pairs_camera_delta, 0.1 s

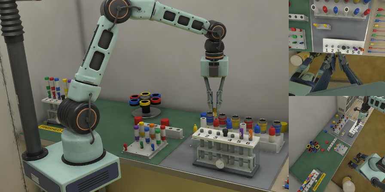R 259 37 1464, 6 94 32, 97 1 -23, 11. Base. Camera 1640, -7 -94 -32

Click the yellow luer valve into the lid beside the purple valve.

position x=+39 y=+5 z=-14 rotation rx=+0.0 ry=+0.2 rz=-0.5 grip=-11 | base forward=+0 left=+0 turn_left=+0.0
